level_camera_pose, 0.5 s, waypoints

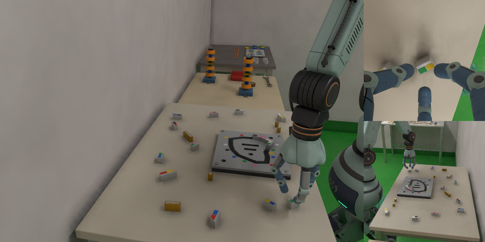R 268 435 576, 0 100 0, 81 0 -59, 30, tips 0 -23 146, 20 11 147, -19 12 147. Base. Camera 484, 0 40 92, 100 0 0
R567609394500600500581500441030t500500500i500500500m500500500 B500500500

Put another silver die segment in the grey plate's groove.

R568616395500600500581500441023t500505500i495497500m504497500
